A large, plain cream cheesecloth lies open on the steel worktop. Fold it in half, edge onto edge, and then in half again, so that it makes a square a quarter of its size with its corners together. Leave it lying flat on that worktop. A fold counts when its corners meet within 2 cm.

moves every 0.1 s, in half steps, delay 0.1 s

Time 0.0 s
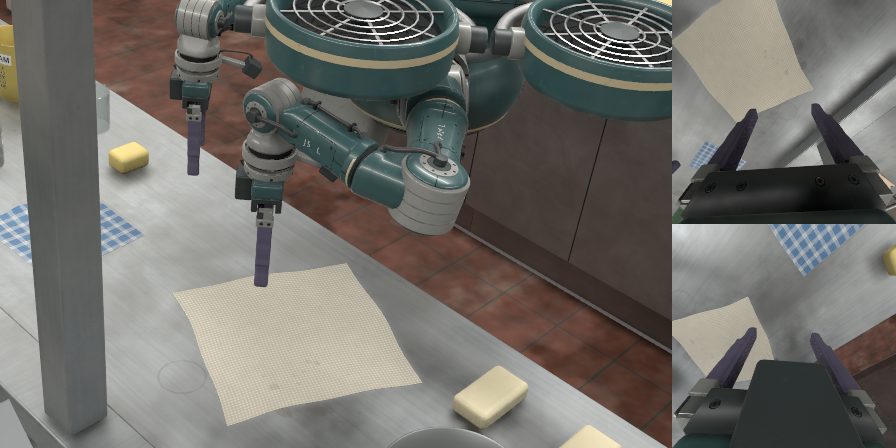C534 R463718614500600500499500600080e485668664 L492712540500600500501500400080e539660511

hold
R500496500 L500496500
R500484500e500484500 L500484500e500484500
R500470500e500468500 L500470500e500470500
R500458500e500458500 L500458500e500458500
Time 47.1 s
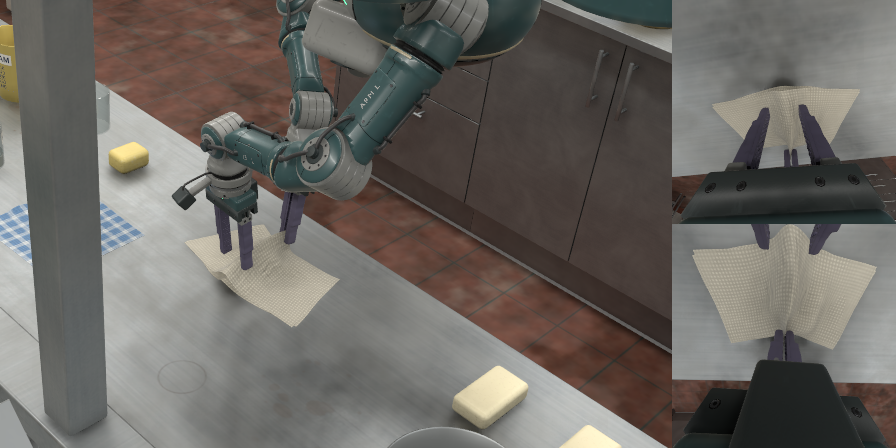C534 R501755616491599492433500574003e502673671 L481752597510599509433500574043e513678553

hold
hold
hold
R504492504 L502500502502500498500
R507486507 L504498504502500496500
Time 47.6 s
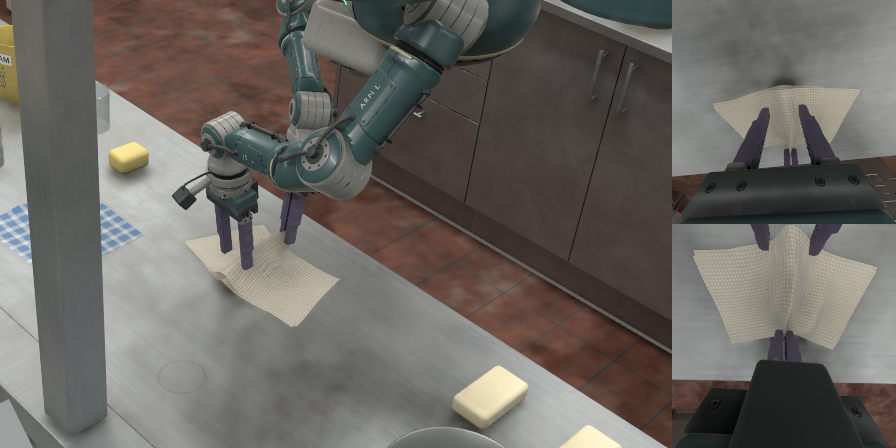C534 R501755615491599492433500574003e502673671 L482752597510599509433500574043e513678553

R509484509 L504498504502500496500
R509486509 L504498504502500496500
R504492504 L504498502502500498500
hold
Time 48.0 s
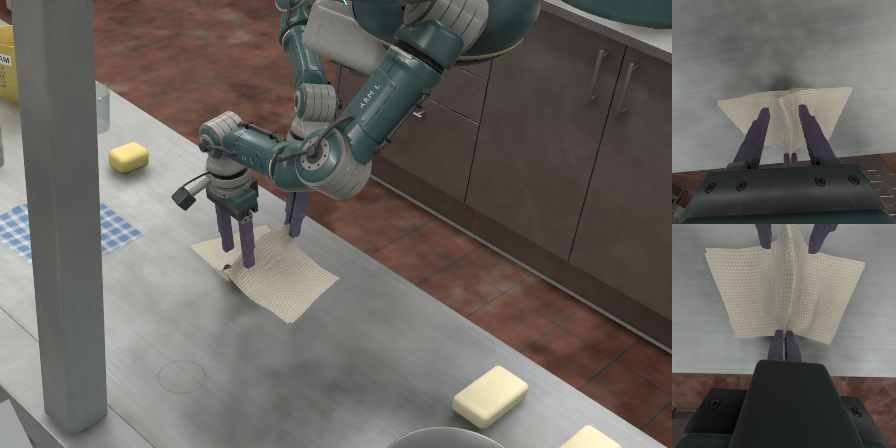C534 R503752617491599492433500574003e501672674 L482752598513599511433500574043e513678553

hold
R500500500
L500502500500500500488
L504508504
L505512506500498500500
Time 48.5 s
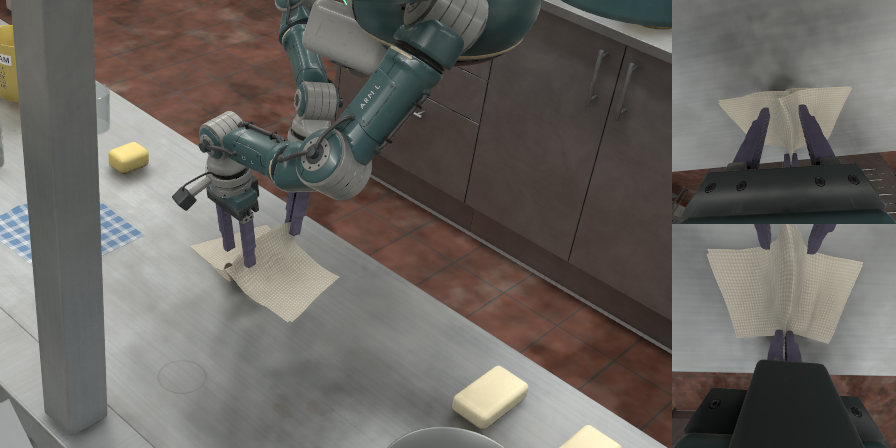C534 R503752617491599492433500574003e501672673 L482752598513599512433500574043e513679554

L505516506
L504518504
R500506500502500500500 L502520502500500500491
R500512500502500498500 L502520498500500500492
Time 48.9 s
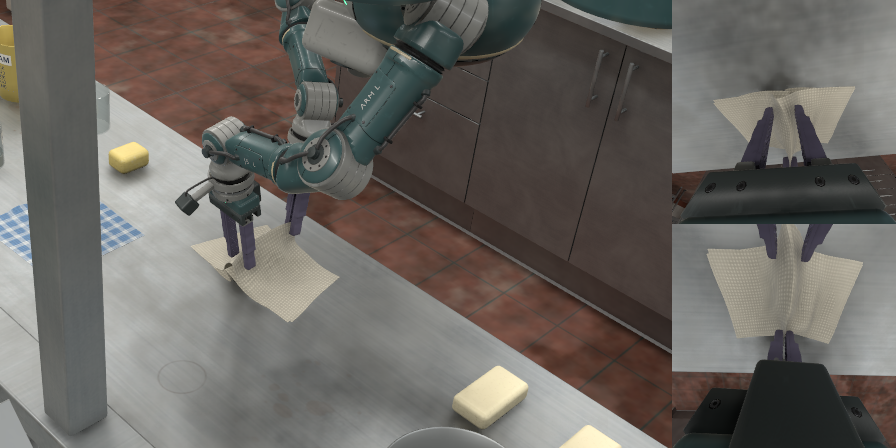C534 R503752617491599492433500574003e501672673 L484756599513598512432500573026e514680556

R502516500502500496500 L502520498
R500518500504500496500 L502520498500500500494
R500518500504500496500 L500520498
R500516500502500496500 L500520496
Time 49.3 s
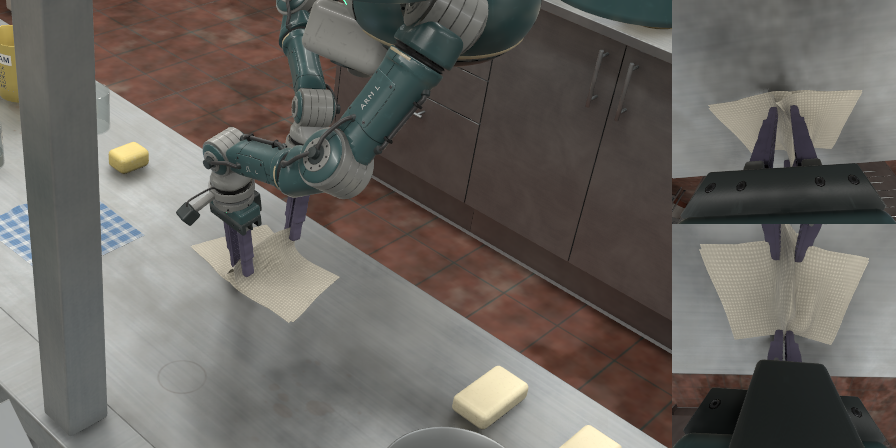C534 R503755617493600495433500574003e502673671 L484760598513598512432500573017e514680557

R500514500502500496500 L500518498
R500512500 L502516498
R500508500502500498500
L500504500
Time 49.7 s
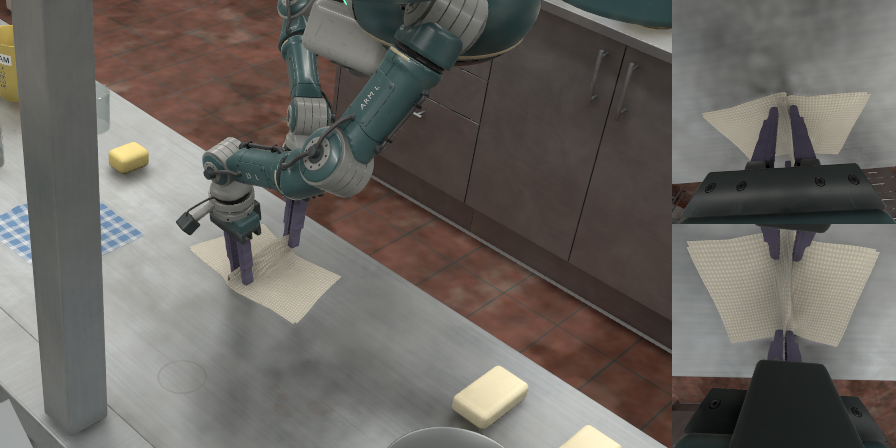C534 R503758617496600496433500574003e503674669 L484764598513598512432500573017e515681558

hold
R500500500
R500498500
R500492500496500504500 L500500502
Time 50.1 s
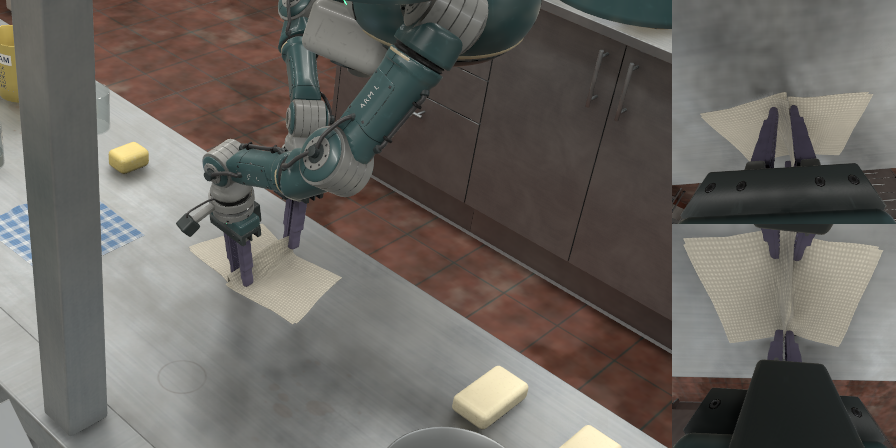C534 R503758617496600497433500574003e503674669 L484764598513598512432500573017e514681559

R498486500494500505500 L498500504
R498482498494500505500 L496500504
R498480498495500508500 L496500504
R498482498496500506500e503502514 L496500504
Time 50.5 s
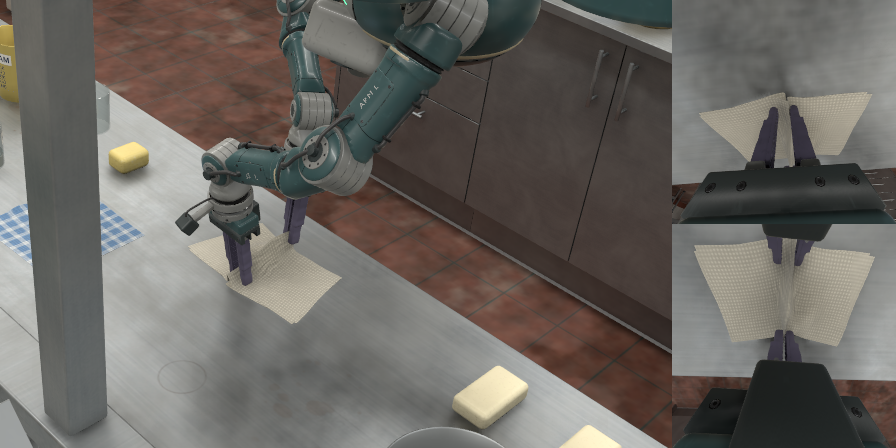C534 R503755617491599492433500574003e502673672 L483764599513598512432500573017e514681559

R498486500496500504500e503502512
R500492500
hold
hold
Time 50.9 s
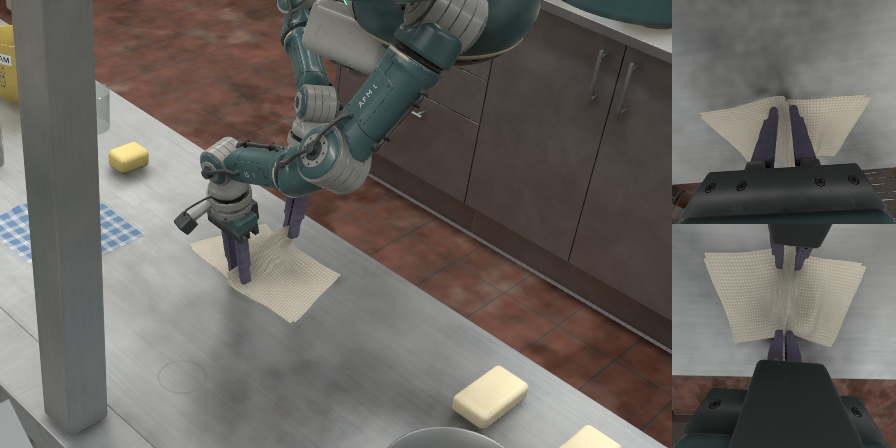C534 R502753617490599491433500574003e502673674 L483763599513598512432500573017e514680560

hold
L502502500500500500510
L502502498500500500519
L504500496
L507500493
L507502493
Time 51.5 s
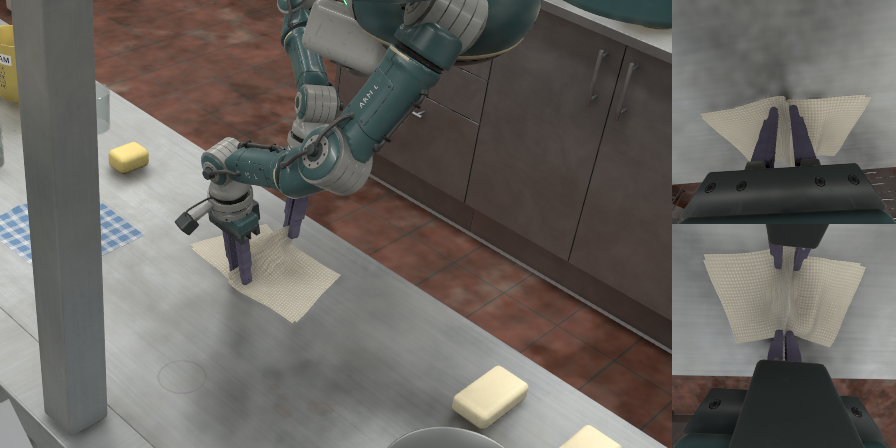C534 R503753617490599491433500574003e502673674 L484763598513598512432500573025e514681559

L504500494
hold
hold
hold
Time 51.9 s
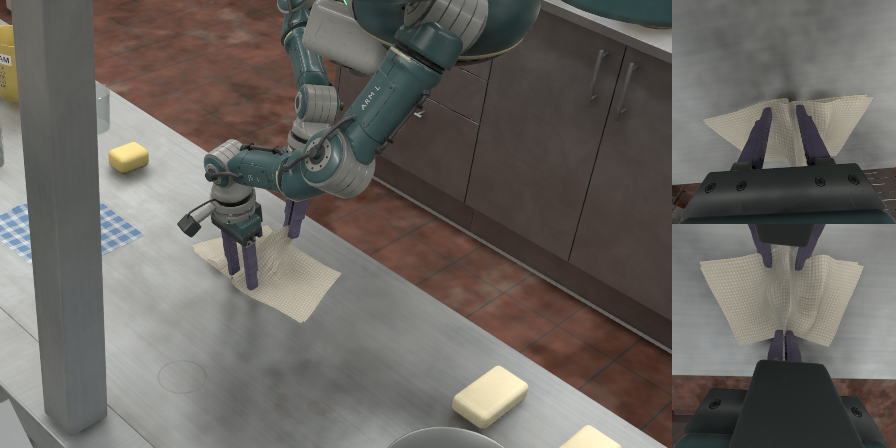C534 R502753617490599491433500574003e502673674 L485763597513598512432500573036e515681558

L500488500500500502504
L498476498498500504514
L498470498496500506500
L498470500494500505500
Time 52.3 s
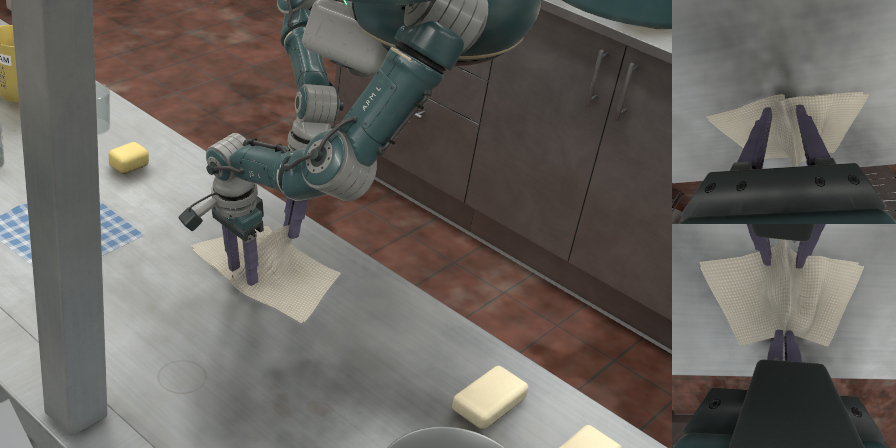C534 R502753617490599490433500574003e502673674 L484759597510599510432500573040e515680555

L498482500
hold
hold
hold
hold
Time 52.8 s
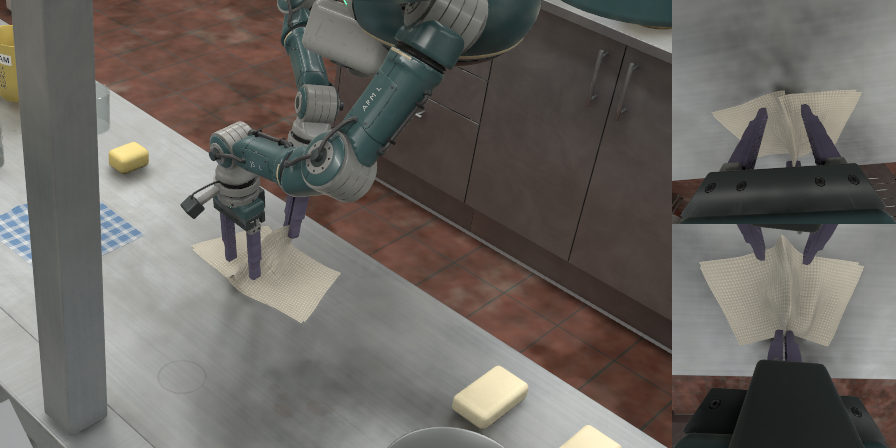C534 R502753617490599491433500574003e502673674 L484757597509599508432500573050e515680554

hold
L497484506500500502492
L491470511498500502479
L480470522496500504500
L471478538496500506468
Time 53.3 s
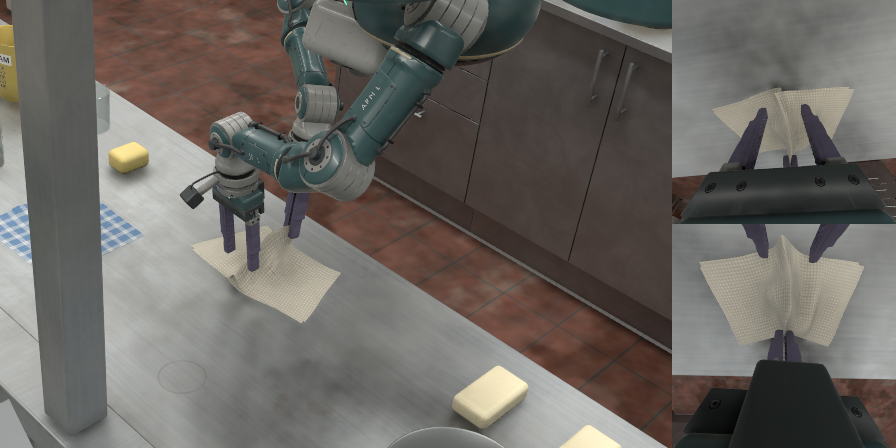C534 R502753616490599490433500574003e502673674 L482752600507599507432500573048e513679556

L466494549494500505500
L464510551494500505475
L470532542496500506500
L482546525
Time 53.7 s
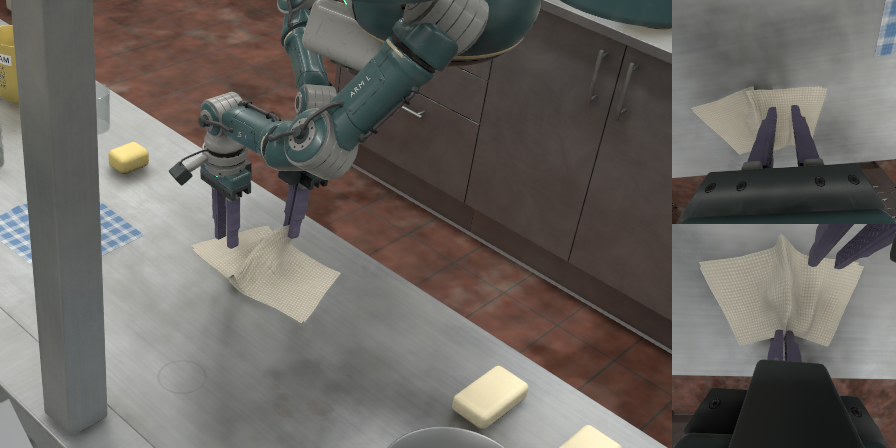C534 R502753617490599491433500574003e502673674 L475754610504600503432501573014e508678569

L493548509
L498542502500500502500
L500532500
L500524500
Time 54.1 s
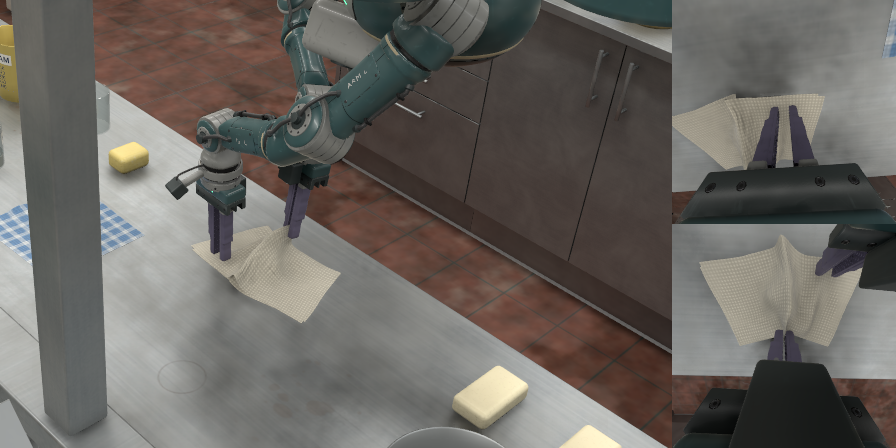C534 R502753617490599491433500574003e502673674 L474763611503600502432500573014e508678576

L498514502
L497504508
L499504510
L499504514
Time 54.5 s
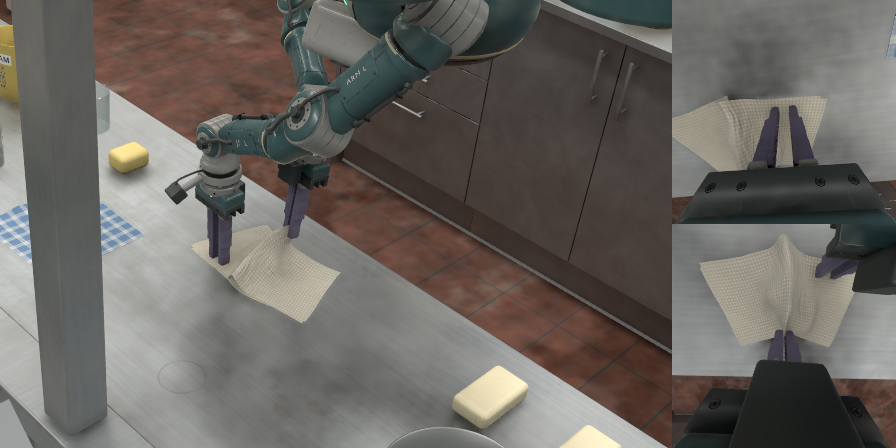C534 R502753616490599491433500574003e502673674 L473764612503600502432500573014e508677579

L499504514
L501504514
hold
hold
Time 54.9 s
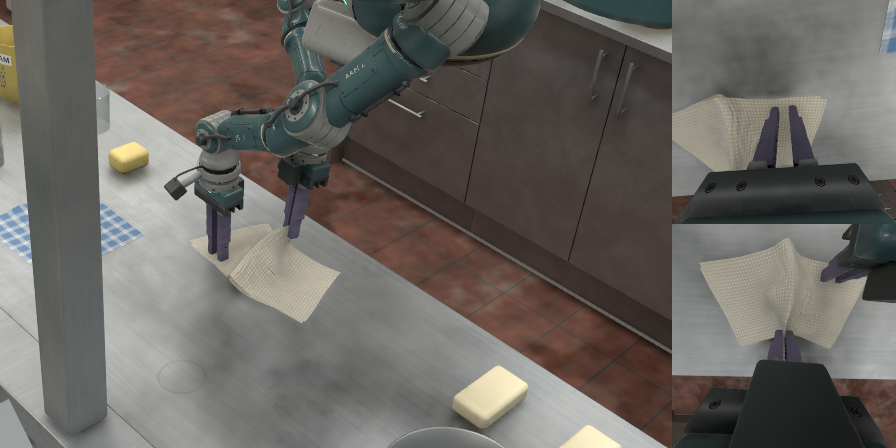C534 R502753617490599491433500574003e502673674 L473764615502600502432500573014e508676582

L502504500
hold
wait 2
L502486500502500498503
L502466500502500498508
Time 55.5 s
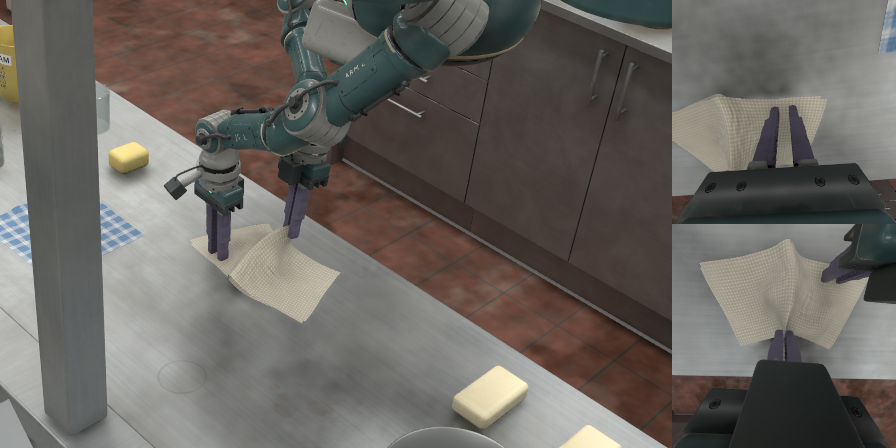C534 R502753617490599491433500574003e502673674 L473764615503600502432500573014e507676581

L505450492504500496500
L511444483507500493516
L523452466509500489500
L532466451511498487509
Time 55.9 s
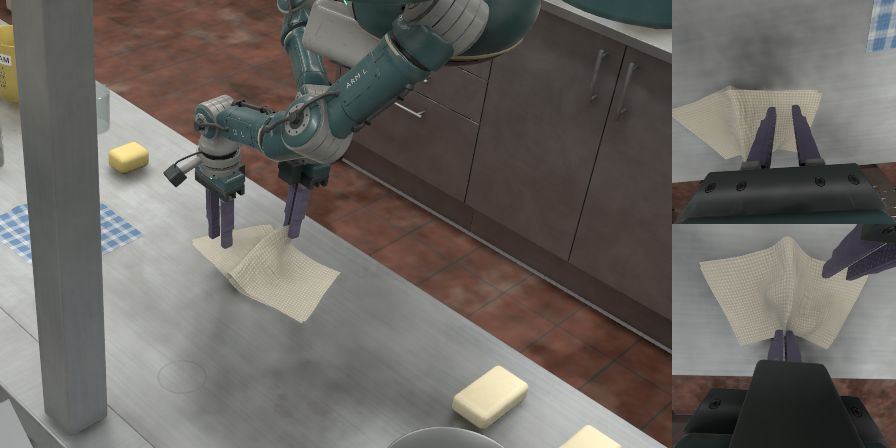C534 R502753617490599490433500574003e502673674 L475754612506600506432500574030e508678568

L539482441511498487500
L539496443511500487500
L530516458507500491500
L518532477504500494500
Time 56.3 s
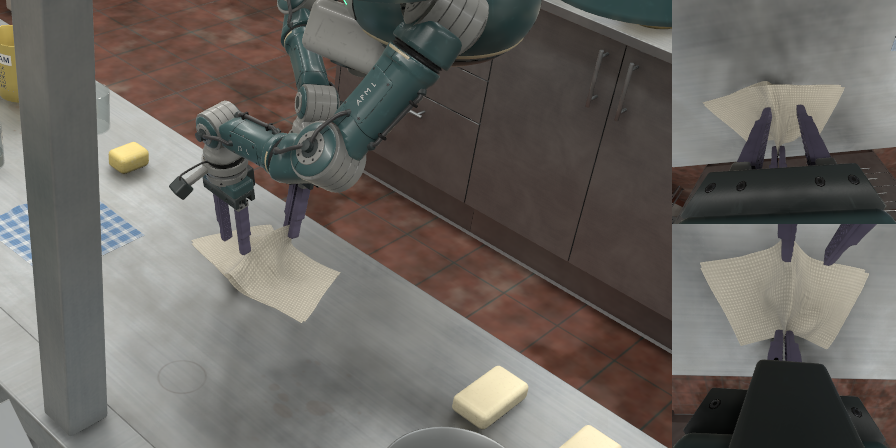C534 R502753616490599490433500574003e502673674 L482751601515598514432500573036e513679555

L510536495
L506532501
L502518502
hold
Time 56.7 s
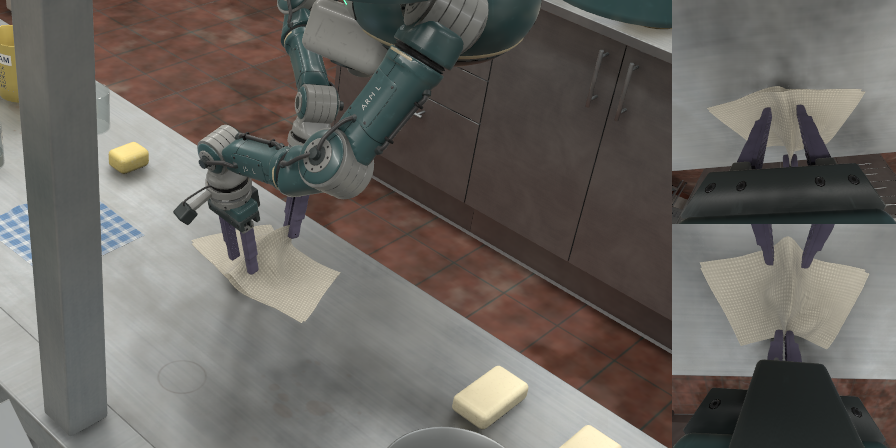C534 R502753617490599491433500574003e502673674 L484758599517597515432500573036e514680557

hold
L496504502500500500505
L494508503500500500503
L496512506
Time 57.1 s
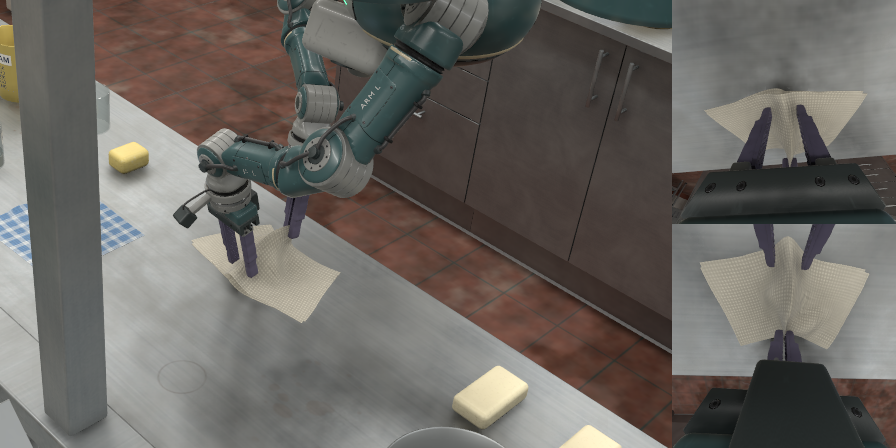C534 R502753617490599491433500574003e502673674 L484759599516597515432500573036e514680558

L500514504500500500497
L504514498
L504512496500500500494
L504510496
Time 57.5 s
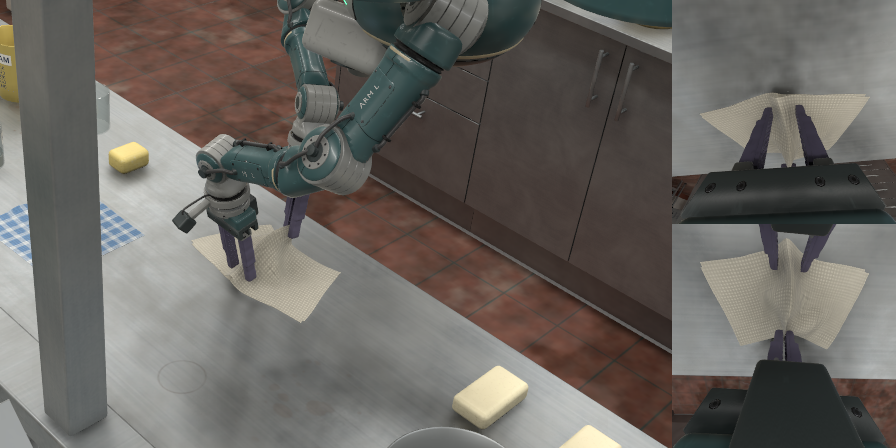C534 R502753617490599491433500574003e502673674 L484762600517597515432500573027e514680559

L504506498500500500493
L504504498
L502504498
hold
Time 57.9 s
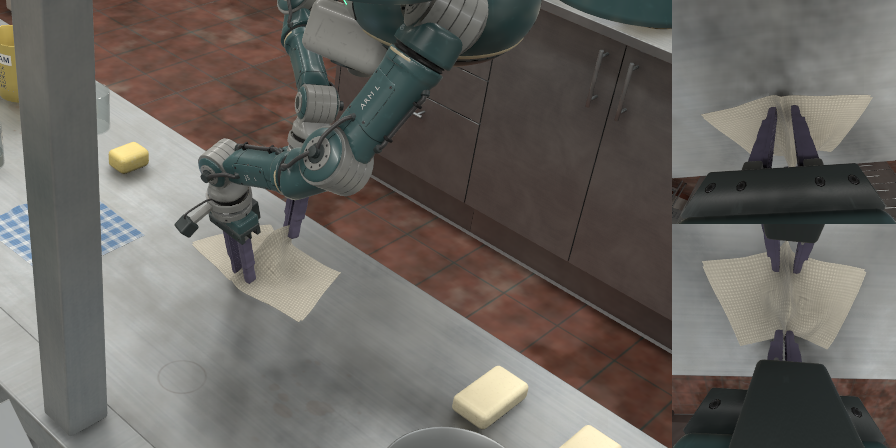C534 R502753617490599491433500574003e502673674 L485763599517597515432500573020e514681559

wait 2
L498500500500500500492
L498502500500500500490
L500502500500500500490
L500500502500500500492
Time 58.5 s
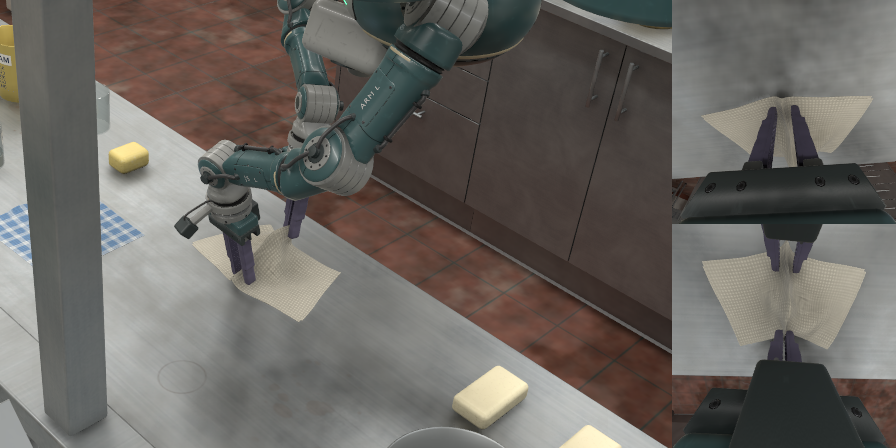C534 R502753617490599491433500574003e502673674 L485763599517597515432500573012e514681559

L500500500500500500495
L498500500500500500495
L500500500500500500495
L500498500
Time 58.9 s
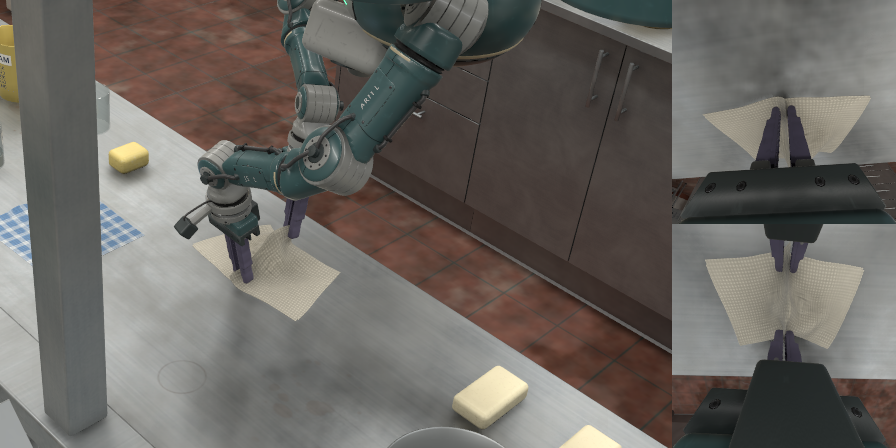C534 R502753617490599491433500574003e502673674 L484763599517597515432500573005e514681559

L498492498498500504500
L496482496494500505500
L495476494491500507500
L493474493491500509490
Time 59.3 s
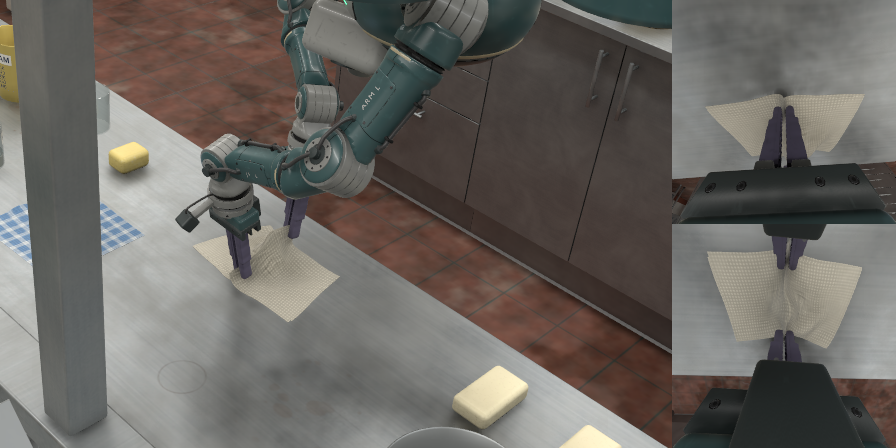C534 R502753617490599490433500574003e502673674 L484760598513598512432500573005e515680557

L494476496493500509500
L496480496493500507500
L498488498
hold
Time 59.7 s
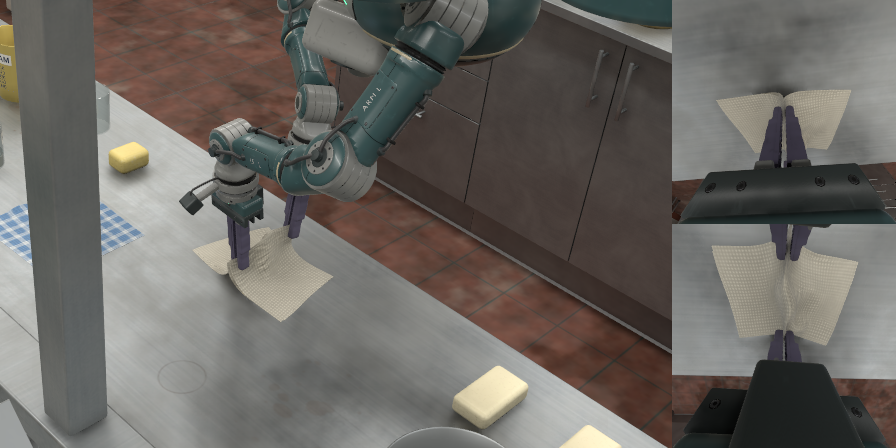C534 R502753617490599490433500574003e502673674 L483756598508599507432500573004e515680555

hold
hold
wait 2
R493486507502500500500 L493484507500500502500
R487472515502500502500 L487468515498500504500
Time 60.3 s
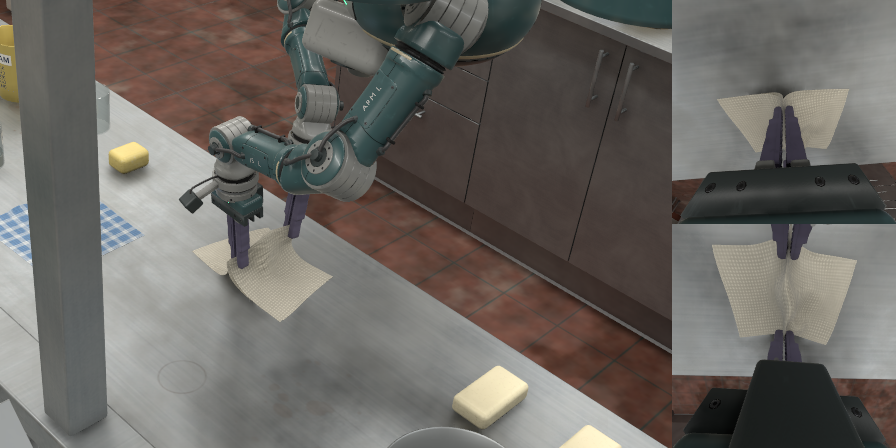C534 R502752617490599491433500574003e502672674 L482754598507599507432500573004e515680555

R480462522502498502500 L478456520497498506500
R478456528504498502500 L476448526499498508500
R469448535506498504500 L469440533501500510500
R462446543507498507500 L462438543501500510500
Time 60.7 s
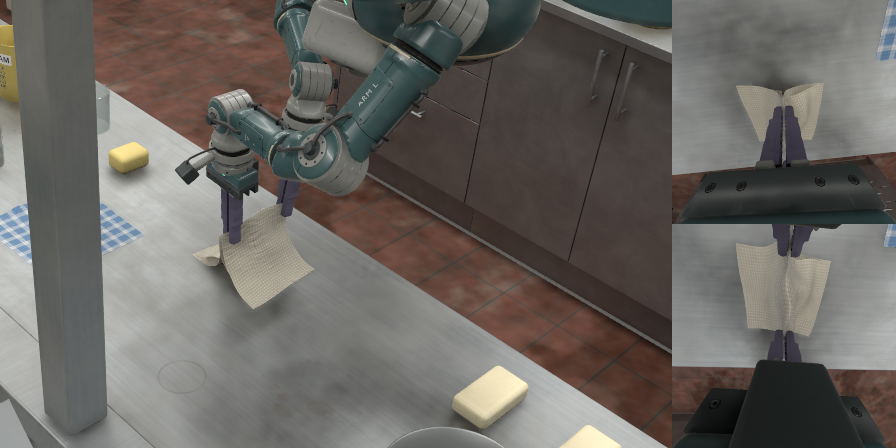C534 R497742623487599493432497573003e497667680 L477743604501600506431496572004e511678557

R455452552509498509500 L453444552505498510500
R449460562511498509500 L447452562509498513500
R444468567513498511500 L442462567511500515500
R440474571515498513500 L440472569513500517500
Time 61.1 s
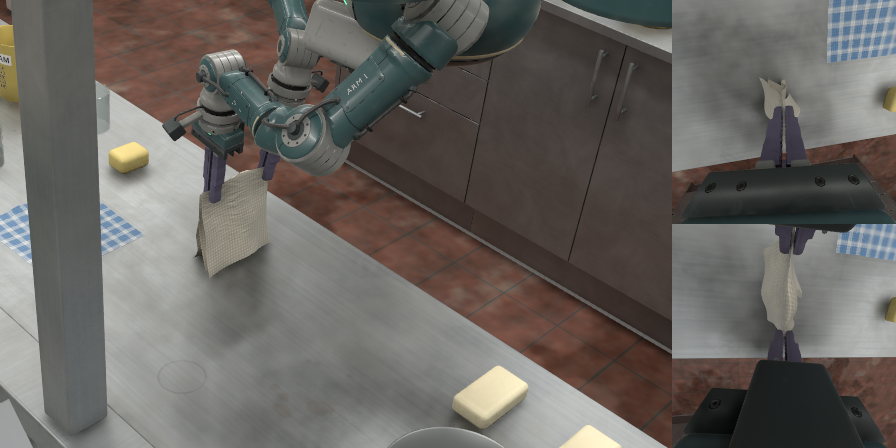C534 R486733635480598500432486572003e494658689 L466733616492599511431486571004e505675565

R442480569515500513500 L442480569515500515500
R446484566515500513500 L446484568515500513500
R453488558513500513500 L451486558513500513500
R458490551511500511500 L458488551511500513500
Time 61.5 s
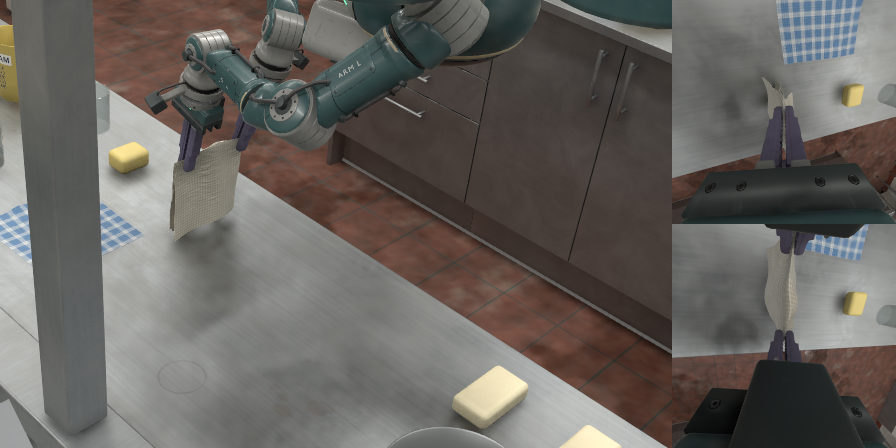C534 R475729650471595510433473569003e494652695 L455729630483596521433473569004e501671575

R467492539509500509500 L467490539509500511500
R475494530507500507500 L475492530507500507500
R487496515 L487496515
L496498506502500502500
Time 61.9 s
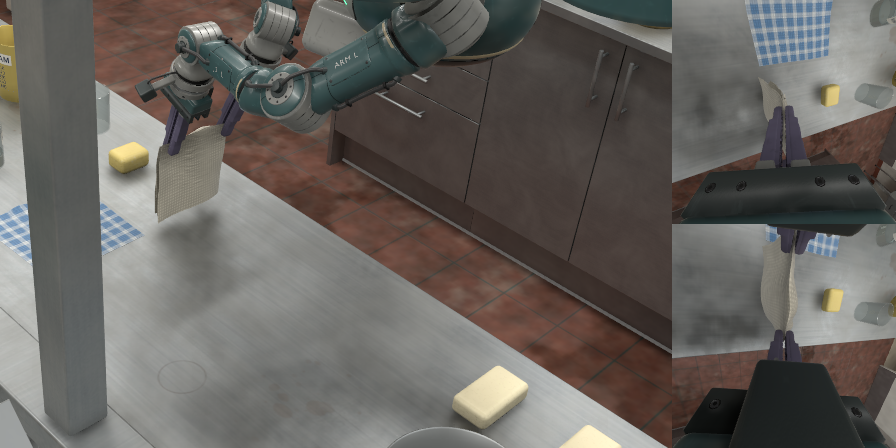C534 R470728656467593515435466568003e495650698 L449728637478594525435466568004e500669580

R500500500
hold
hold
hold
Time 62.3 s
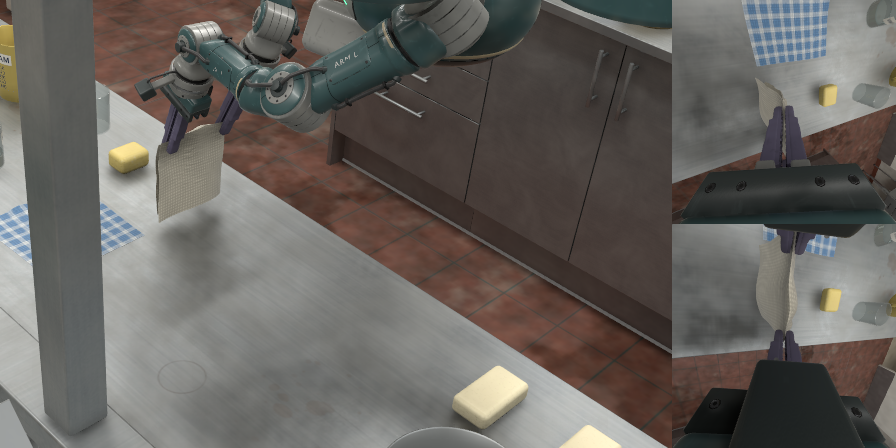C534 R469728656467593515435466568003e495650698 L449728637477594526435466568004e500669580

hold
hold
hold
hold
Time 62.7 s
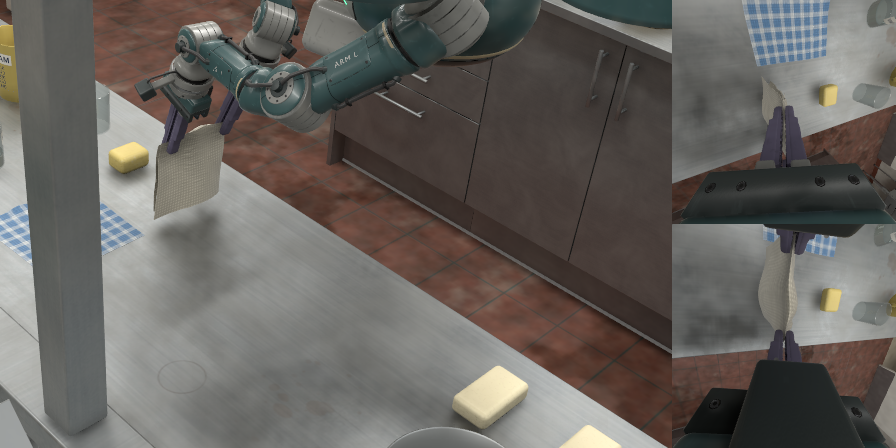C534 R470728656467593515435466568003e495650698 L449728637477594526435466568004e500669580

hold
hold
hold
hold
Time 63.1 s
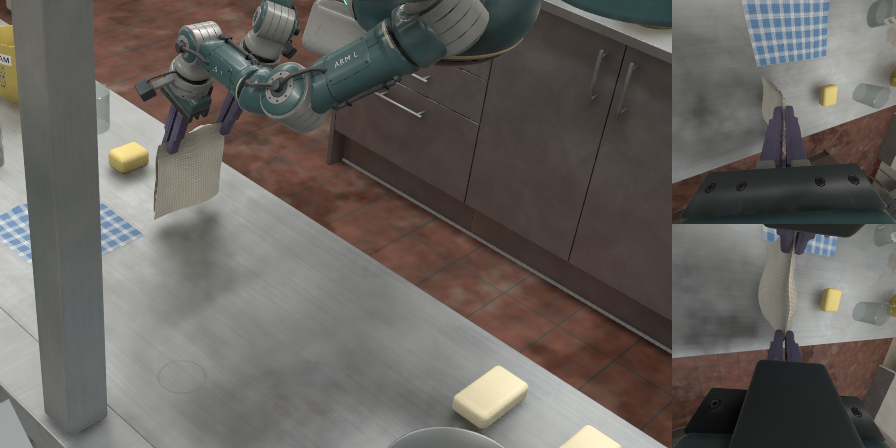C534 R470728656467593515435466568003e495650698 L449728637477594526435466568004e500669580

hold
hold
hold
hold
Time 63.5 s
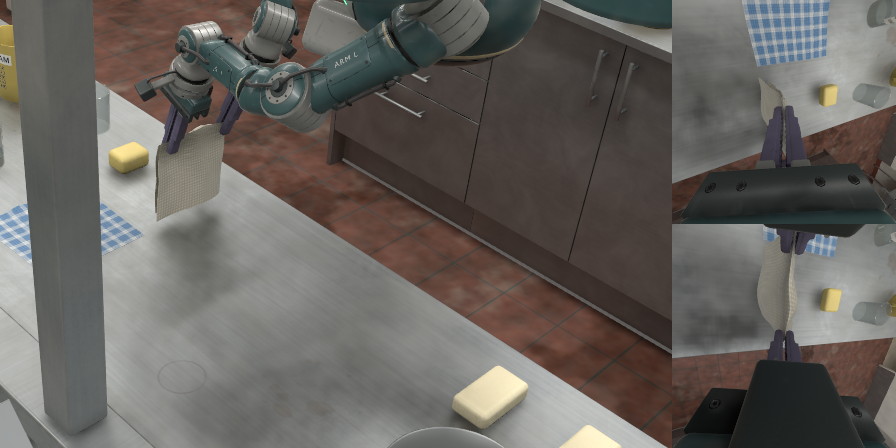C534 R470728656467593515435466568003e495650698 L449728637477594526435466568004e500669580

hold
hold
hold
hold
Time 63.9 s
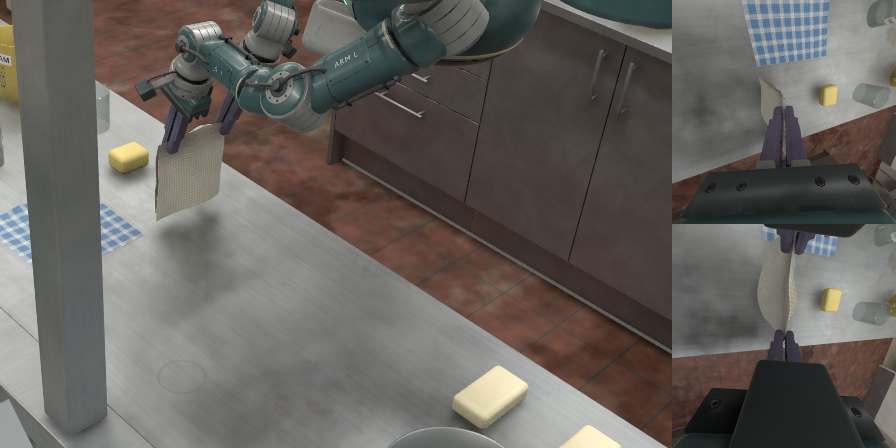C534 R470728656467593515435466568003e495650698 L449728637477594526435466568004e500669580

hold
hold
hold
hold
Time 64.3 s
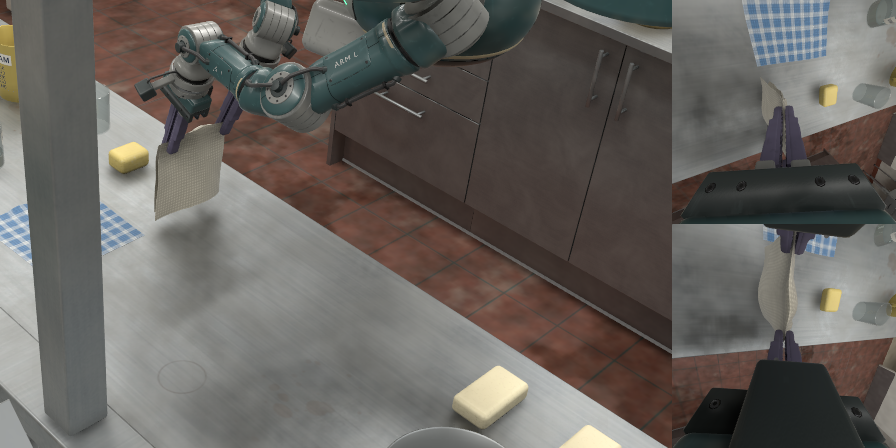C534 R470728656467593515435466568003e495650698 L449728637477594526435466568004e500669580

hold
hold
hold
hold
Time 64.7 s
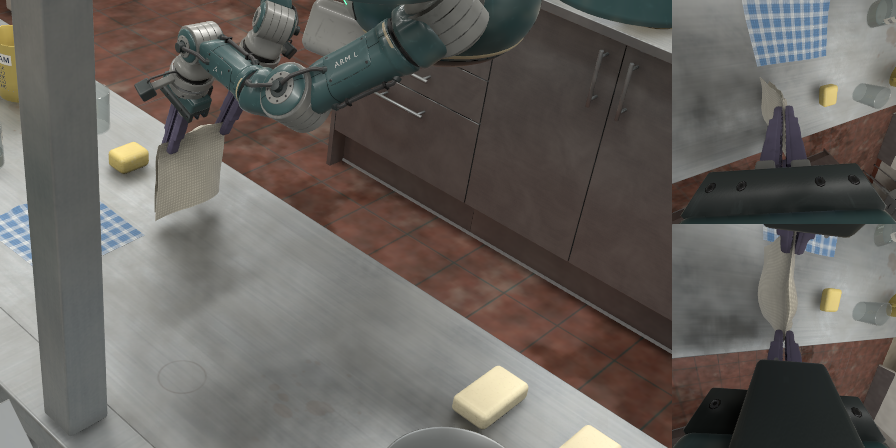C534 R470728656467593515435466568003e495650698 L449728637477594526435466568004e500669580

hold
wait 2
R500500502502502498500 L498502500496498504500
R502500502504502496500 L496502498493496507500
R502500502504502496500 L496500498491494511500
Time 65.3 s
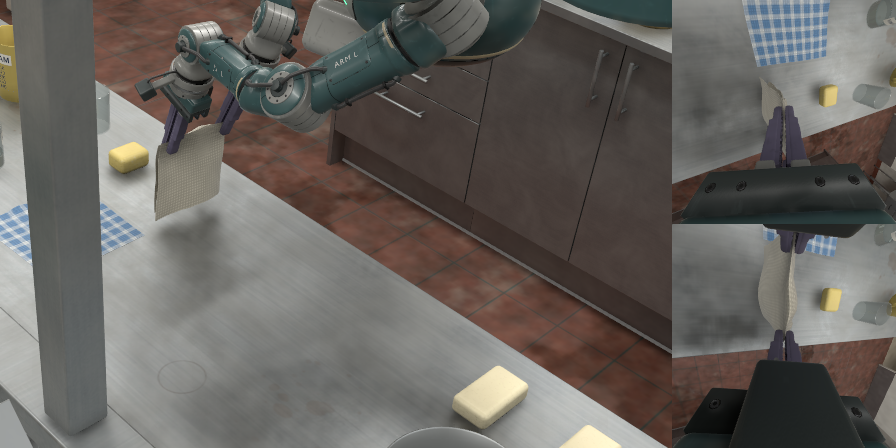C534 R470728656468593516435466568003e494650697 L449728637476594523435466568004e500669580

R504500502504502496500 L498500498491494511500
R502500502504502496500
hold
hold
